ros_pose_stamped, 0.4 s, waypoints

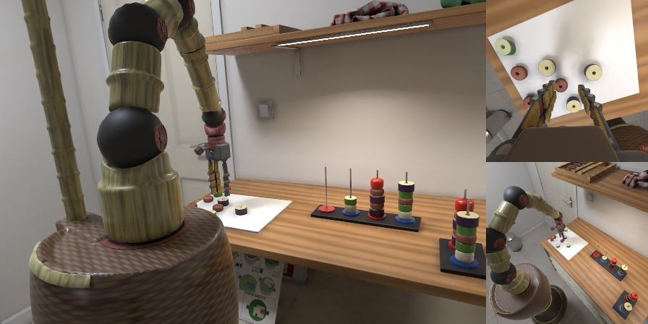R 535 282 94, 0 0 -100, -11 -99 0, 50. Base. Camera -320 -594 482, 73 65 -23, 65 -76 -8
pose: {position: {x: 0.5345, y: 0.2823, z: 0.0945}, orientation: {x: 0.999, y: -0.053, z: 0.001, w: 0.002}}
gripper: {position: 0.0501}
base: {forward: 0.0000, left: 0.0000, turn_left: 0.000}

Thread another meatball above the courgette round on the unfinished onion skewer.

pose: {position: {x: 0.5248, y: 0.3029, z: 0.0651}, orientation: {x: 0.999, y: -0.050, z: 0.004, w: 0.000}}
